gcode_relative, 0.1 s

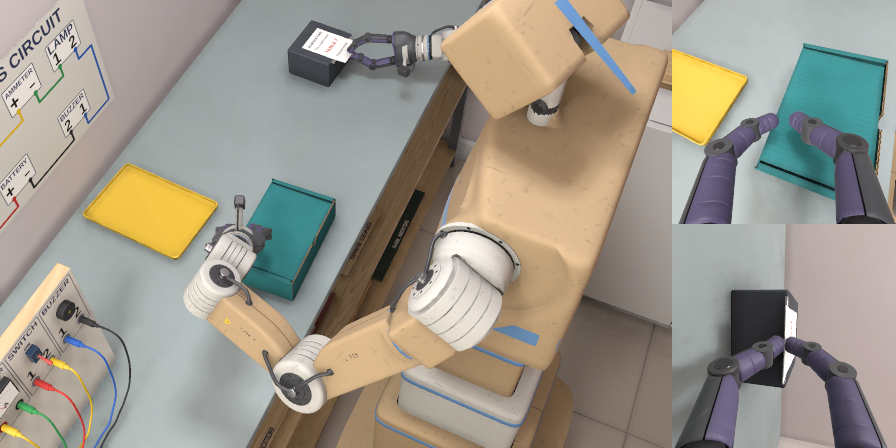R 518 -481 78, 93 31 -20, 21 -1 98, 0, tips 0 -7 146, 0 7 147. L 478 87 124, 33 -67 -67, -91 -42 -3, 9, tips 0 13 146, 0 -13 147. Base. Camera -65 800 1383, 25 -52 -82, -90 -44 0

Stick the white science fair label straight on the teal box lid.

T1 M100 (thumb) 0.0 1.7 -1.7
T1 M100 (index) 0.0 -2.7 -2.1
T2 G91 G1 X0.0 Y0.0 Z0.0 A0.0 B0.0 C0.0 S10.0
